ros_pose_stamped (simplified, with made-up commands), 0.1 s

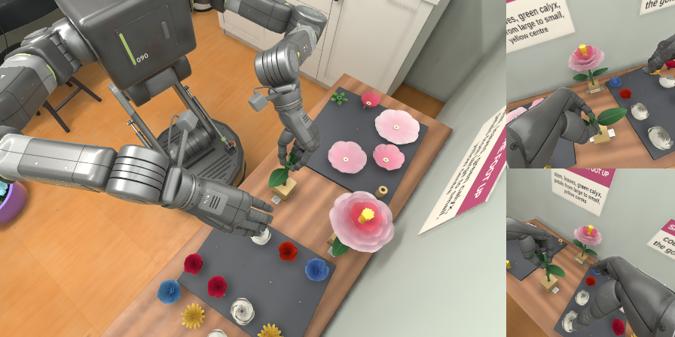R 624 -102 224, -14 31 -94, 91 41 0, 96, tips 15 -12 123, 21 106 124, 4 106 125, -13 107 122, -28 104 102. L 608 49 167, 3 -37 -93, -95 -30 9, 3, tips 15 -34 124, 16 -59 126, 6 -45 62, -10 -42 56, -22 -42 51. Base. Camera 806 -193 747, -38 26 -89, 64 77 -5
right_pose: {position: {x: 0.6245, y: -0.1018, z: 0.2238}, orientation: {x: -0.533, y: -0.828, z: -0.094, w: 0.147}}
right_gripper: {position: 0.0960}
right_thumb: {thumb_x: 0.0149, thumb_y: -0.0121, thumb_z: 0.1231}
right_index: {index_x: 0.0211, index_y: 0.1057, index_z: 0.1242}
right_middle: {middle_x: 0.0039, middle_y: 0.1063, middle_z: 0.1253}
right_ring: {ring_x: -0.0125, ring_y: 0.1067, ring_z: 0.1216}
right_little: {little_x: -0.0282, little_y: 0.1044, little_z: 0.1022}
left_pose: {position: {x: 0.6080, y: 0.0493, z: 0.1669}, orientation: {x: 0.797, y: -0.573, z: 0.126, w: 0.144}}
left_gripper: {position: 0.0034}
left_thumb: {thumb_x: 0.0155, thumb_y: -0.0337, thumb_z: 0.1240}
left_index: {index_x: 0.0157, index_y: -0.0591, index_z: 0.1256}
left_middle: {middle_x: 0.0064, middle_y: -0.0450, middle_z: 0.0624}
left_ring: {ring_x: -0.0105, ring_y: -0.0421, ring_z: 0.0561}
left_little: {little_x: -0.0219, little_y: -0.0417, little_z: 0.0510}
base: {forward: 0.0000, left: 0.0000, turn_left: 0.000}

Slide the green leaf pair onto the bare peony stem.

right_pose: {position: {x: 0.6244, y: -0.1019, z: 0.2237}, orientation: {x: -0.533, y: -0.828, z: -0.094, w: 0.147}}
left_pose: {position: {x: 0.6056, y: 0.0486, z: 0.1607}, orientation: {x: 0.793, y: -0.579, z: 0.148, w: 0.115}}
left_gripper: {position: 0.0002}
left_thumb: {thumb_x: 0.0166, thumb_y: -0.0417, thumb_z: 0.1218}
left_index: {index_x: 0.0168, index_y: -0.0520, index_z: 0.1233}
left_middle: {middle_x: 0.0063, middle_y: -0.0445, middle_z: 0.0626}
left_ring: {ring_x: -0.0105, ring_y: -0.0417, ring_z: 0.0560}
left_little: {little_x: -0.0212, little_y: -0.0413, little_z: 0.0513}
base: {forward: -0.0001, left: 0.0002, turn_left: 0.000}
